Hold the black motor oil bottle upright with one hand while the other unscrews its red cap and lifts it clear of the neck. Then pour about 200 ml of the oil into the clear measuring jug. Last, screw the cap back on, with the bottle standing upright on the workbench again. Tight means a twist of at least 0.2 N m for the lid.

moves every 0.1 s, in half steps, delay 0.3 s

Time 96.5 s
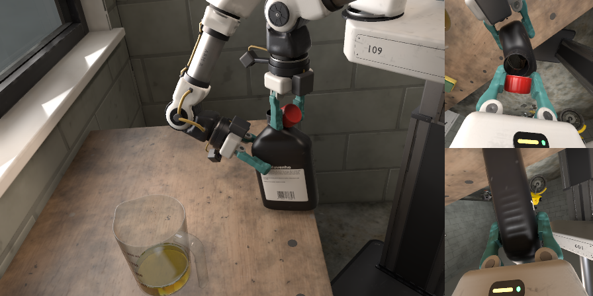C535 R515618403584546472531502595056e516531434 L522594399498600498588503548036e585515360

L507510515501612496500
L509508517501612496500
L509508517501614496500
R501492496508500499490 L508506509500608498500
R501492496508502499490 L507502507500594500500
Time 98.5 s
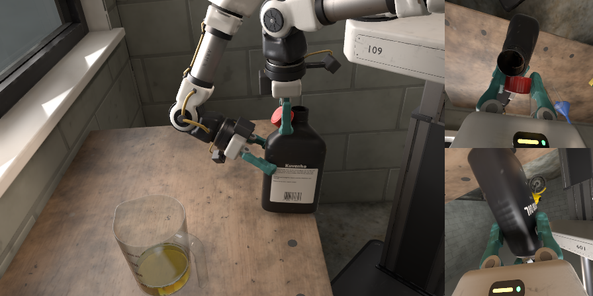C535 R517617401584546473530501595053e517529433 L521596400500600500494500400035e584526357

R496500501502500502490
hold
hold
hold
hold
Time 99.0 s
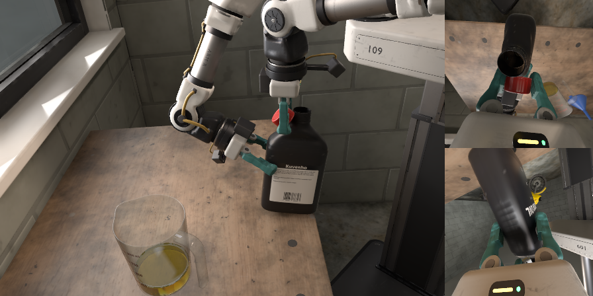C535 R517617401584546473530501595052e517529432 L521596400499600500474500403036e584526356

hold
R500498502 L502498502
R504496501500500500500 L500492502
Re497500507 L496480503500502502500
L496468503503502504500
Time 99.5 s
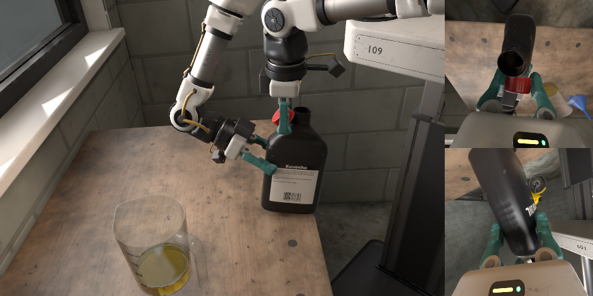C535 R517617401584546473530501595052e517529432 L521596400500600500474500403036e584527356

L498460502504500512500
L500458500506500521500
R504498497 L502468498509502529500
R502498498502500498500 L502480498512504533500
R499500496503500495500 L502490498512502535500
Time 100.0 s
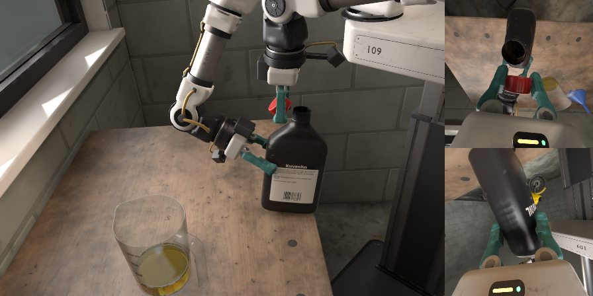C535 R517617401584546473530501595052e517529433 L520590401494600502473500404036e585524356

R495502495505500493500 L502494498512502535500
R495504495505500493500 L502496500512502535500
R497504494505500493500 L502496500512502536500
R497504494507500493500 L502496500510504537500
R497504494507500493500 L504496499510504535500
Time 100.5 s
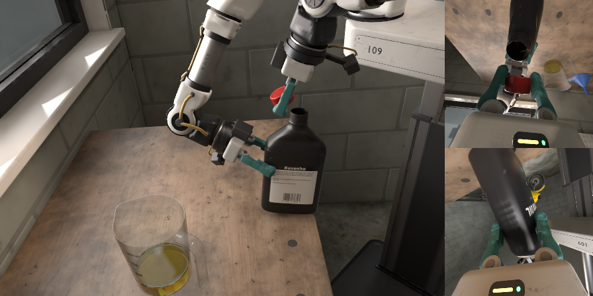C535 R516618400586544474530497595052e517532433 L519586401464593511471501404035e595520346

R497504494505500493500 L504498499512502533500
R497504496505502493500 L504498499512502533500
R497502496 L502496500508502525500
R500502498502500498500 L502496500505502517500
hold
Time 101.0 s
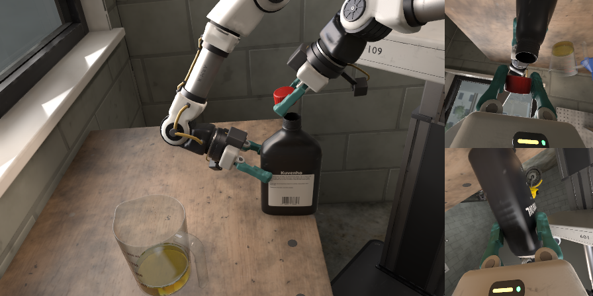C535 R514619399589539477529489595052e516539432 L519585401438576521469500405035e605522339

R502500500
hold
hold
R504502499500500502519
hold
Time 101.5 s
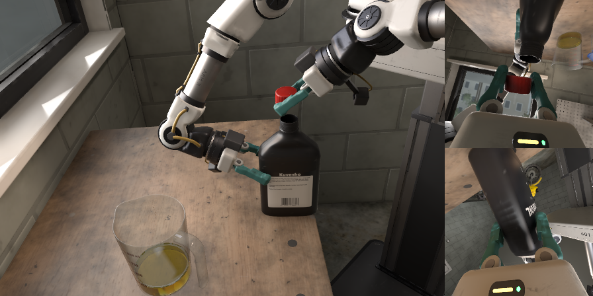C535 R514619398590537477529487595052e516542432 L519585400431568524468500405035e609527336

hold
hold
R502498502
R502496502 L504498501
hold
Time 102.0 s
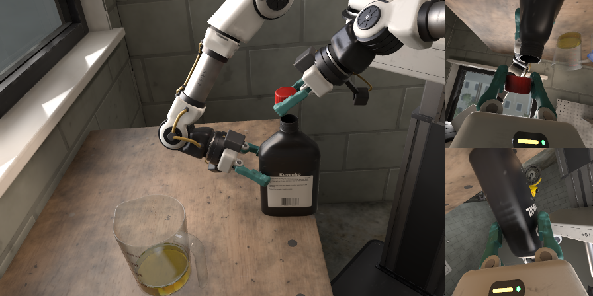C535 R514620398590538477529487595068e517542432 L519585400431568524468500405035e609527336

R506496501498498502500
R508496499495492505500
R510494498493486507500
R514492498492482512500
R514490500490480512500e514480475
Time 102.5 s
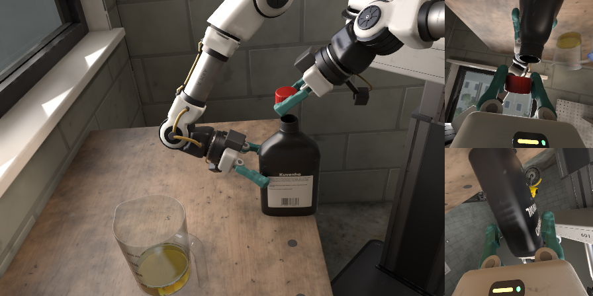C535 R514619398590539478528489595071e517541431 L519585400431568524468500405035e609527336

R514490498490482512500e516480473
R512492498493486509500
R510494498495490507500
R504498501498494502500
R502498502500498500500
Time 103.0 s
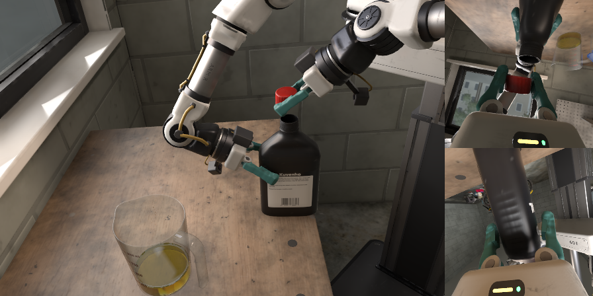C535 R517618398588546489514499599071e519536427 L519585400431568524468500405035e609527336

hold
hold
hold
hold
hold
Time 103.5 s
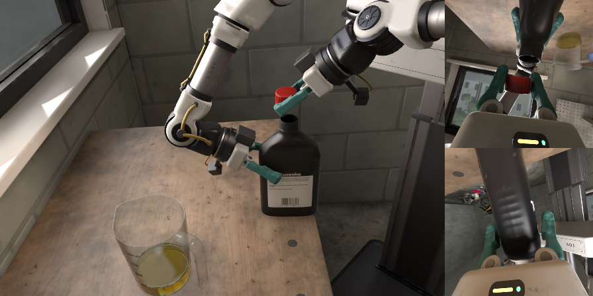C535 R517618398588547491510500600071e520534425 L519585400431568524468500405035e609527336

hold
hold
R502500500500500500460
R502500500500500500460
R502498502500500500460
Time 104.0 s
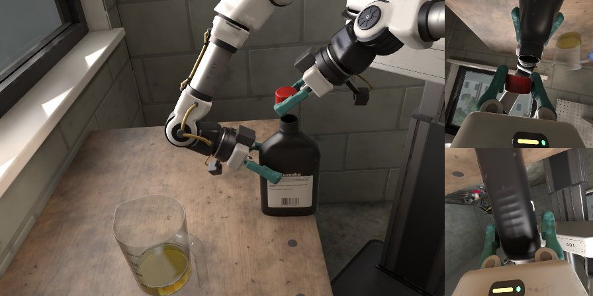C535 R517618398588547491510500599071e520534425 L519585400431568524468500405035e609527336

hold
R502498502500500500460
R502498500500500500490
R502496502500500500490
R502494502500502502490
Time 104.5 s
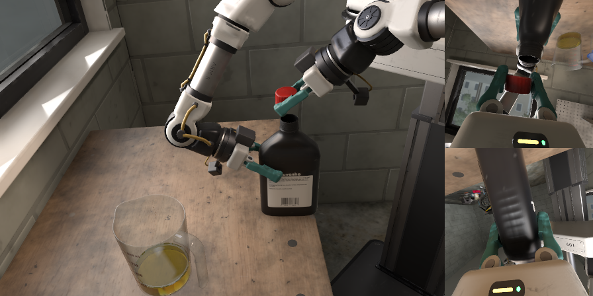C535 R517618398588547491510500600057e520535425 L519585400431568524468500405035e609527336

R501494504500506502500
R499494508500514500500
R498494512498520498500
R499496516500522500500
R498498514500520500500
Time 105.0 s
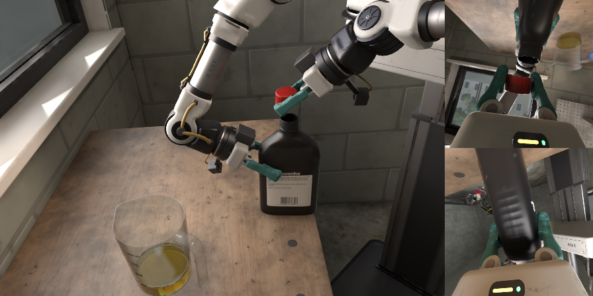C535 R517617398587547489513500599057e520533426 L519585400431568524468500405035e609527336

R498500511500518500500
R501502508500512500500
R503502506500506500500
R502500502
hold
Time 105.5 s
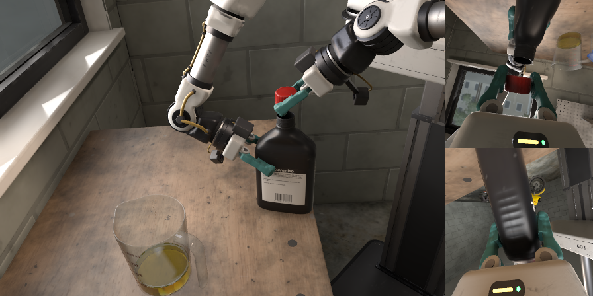C535 R516617401584547473531500595057e518530430 L519585401431568524468500405035e609527336

hold
hold
L502500502498500502500
L502502502496500503500
L502508502495500505500
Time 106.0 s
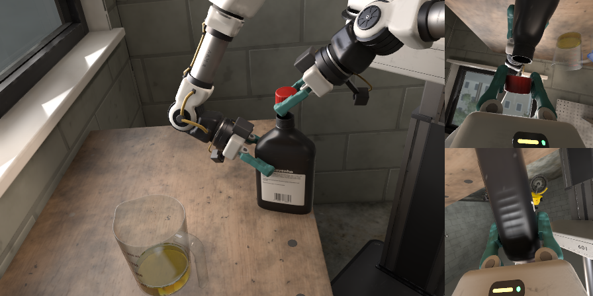C535 R516618402584547472532500595057e518530431 L519585400431568524468500405035e609527336

L502514502495500505500
L502520502
L502522502
L502518502
L502510502
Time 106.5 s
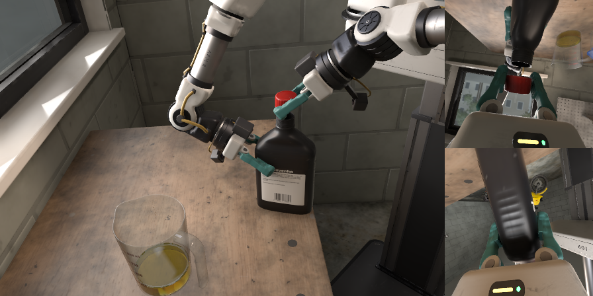C535 R516618402584547472532500595057e518530431 L519588401429567521468496405035e608529336

L504504499
hold
hold
hold
hold
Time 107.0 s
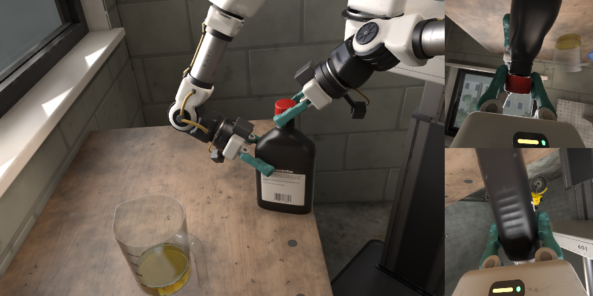C535 R516618402584547472532500595057e518530431 L519591401429567521468496405035e607532336

L500500500
L500502500
L502504500
L504506499
L504506499
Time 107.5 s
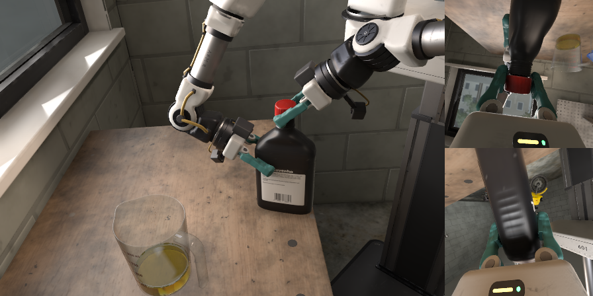C535 R516618402584547472532500595057e518530431 L519592401429567521468496405035e607532336

L502504500
Le502510498
L502500502
hold
hold
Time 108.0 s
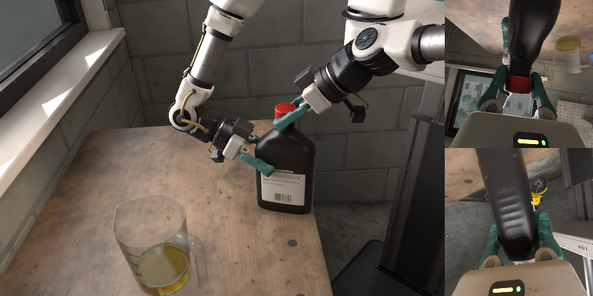C535 R516618401584547472532500595057e518530431 L519593401429567521468496405035e607533336

hold
L504500499
L504504499
L502506500
L502506502
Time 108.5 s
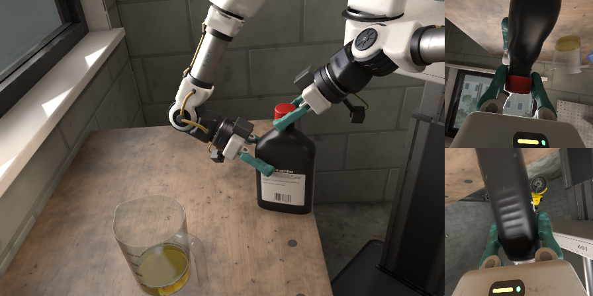C535 R516618402584547472532500595057e518530431 L519594401429567521468496405035e607534336

L502504502
hold
L504500499
L504500499
hold
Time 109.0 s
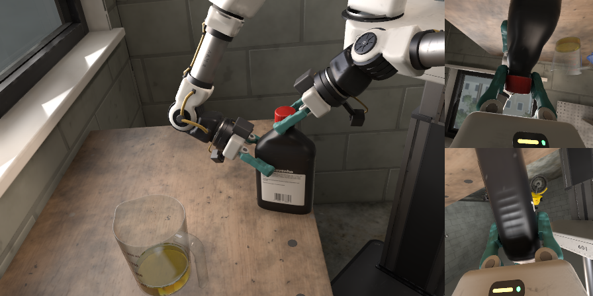C535 R516618401584547472532500595057e518530431 L519595401429567521468496405035e607535336

hold
L502498502500500500521
hold
hold
hold
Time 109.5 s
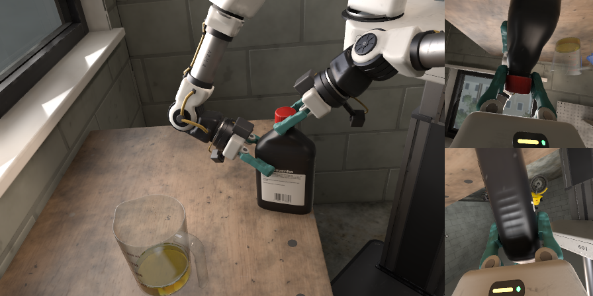C535 R516618401584547472532500595057e518530431 L519595401429567521468496405035e607535336

hold
hold
L504500499497500496500
L504500499496500490500
L504500499494500479500
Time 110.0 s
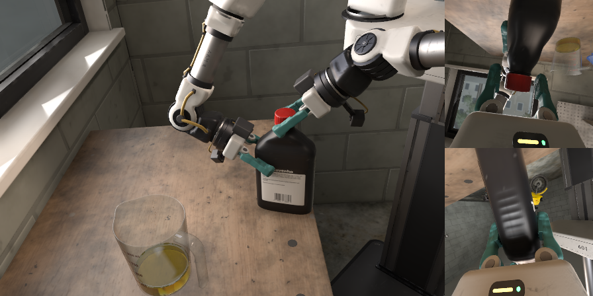C535 R516618401584547472532500595057e518530431 L519595401429567521468496405057e607535336

L506498499490500467500e465434534
L506496499487498458500
L506496501486498454500e458460541
L506496501486498452500
L508498501486500452500
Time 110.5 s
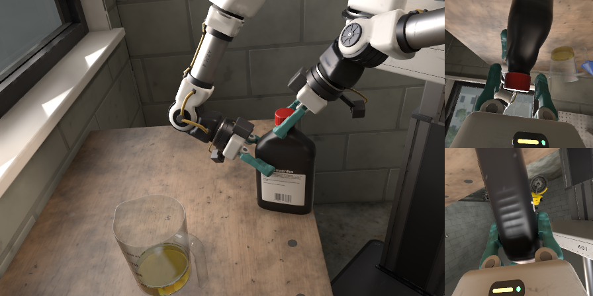C535 R516618401584547472532500595057e518530431 L519596400442580517467496406057e602526340

L508498501486498452500
L508498501488494453500
L508496501491480459500
L506498501495458470500
L504498501497432482500
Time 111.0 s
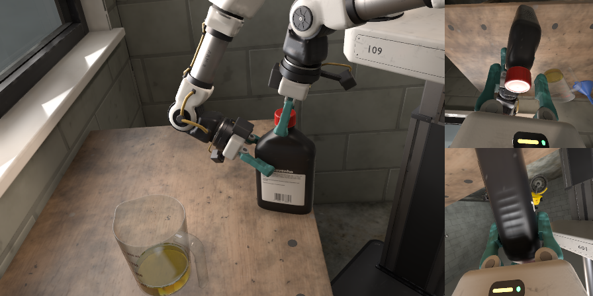C535 R516618401584547472532500595057e518530431 L520595400481598505468499405057e591521350

L504498499499412492500
L504498499500400498500
L504498499500398500500
L504498499500398500500
L504498499500396500500
